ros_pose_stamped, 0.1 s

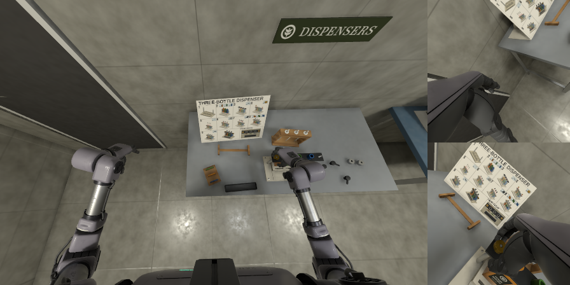R 403 -351 153, 1 1 -100, 98 21 1, 42, tips 15 21 124, 23 74 125, 5 81 126, -11 40 66, -27 38 60. L 395 406 241, -22 22 -95, -92 26 28, 96, tips 15 12 123, 26 -105 124, 5 -106 125, -16 -106 122, -40 -102 103. Base. Camera 216 -1 917, 36 -1 -93, -3 -100 0
right_pose: {position: {x: 0.4029, y: -0.3512, z: 0.1530}, orientation: {x: 0.630, y: 0.777, z: 0.006, w: 0.000}}
right_gripper: {position: 0.0419}
right_thumb: {thumb_x: 0.0154, thumb_y: 0.0209, thumb_z: 0.1242}
right_index: {index_x: 0.0229, index_y: 0.0743, index_z: 0.1254}
right_middle: {middle_x: 0.0050, middle_y: 0.0811, middle_z: 0.1264}
right_ring: {ring_x: -0.0113, ring_y: 0.0400, ring_z: 0.0659}
right_little: {little_x: -0.0270, little_y: 0.0376, little_z: 0.0596}
left_pose: {position: {x: 0.3952, y: 0.4063, z: 0.2411}, orientation: {x: 0.587, y: -0.794, z: -0.158, w: 0.023}}
left_gripper: {position: 0.0960}
left_thumb: {thumb_x: 0.0150, thumb_y: 0.0120, thumb_z: 0.1231}
left_index: {index_x: 0.0259, index_y: -0.1054, index_z: 0.1244}
left_middle: {middle_x: 0.0050, middle_y: -0.1062, middle_z: 0.1253}
left_ring: {ring_x: -0.0161, ring_y: -0.1064, ring_z: 0.1217}
left_little: {little_x: -0.0397, little_y: -0.1020, little_z: 0.1032}
base: {forward: 0.0000, left: 0.0000, turn_left: 0.000}

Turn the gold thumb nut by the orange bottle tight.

right_pose: {position: {x: 0.4150, y: -0.3811, z: 0.1522}, orientation: {x: 0.633, y: 0.774, z: 0.001, w: -0.001}}
right_gripper: {position: 0.0367}
right_thumb: {thumb_x: 0.0151, thumb_y: 0.0205, thumb_z: 0.1242}
right_index: {index_x: 0.0230, index_y: 0.0729, index_z: 0.1250}
right_middle: {middle_x: 0.0050, middle_y: 0.0712, middle_z: 0.1243}
right_ring: {ring_x: -0.0114, ring_y: 0.0400, ring_z: 0.0659}
right_little: {little_x: -0.0273, little_y: 0.0375, little_z: 0.0597}
left_pose: {position: {x: 0.3936, y: 0.4039, z: 0.2400}, orientation: {x: 0.587, y: -0.794, z: -0.158, w: 0.024}}
base: {forward: 0.0000, left: -0.0003, turn_left: -0.001}
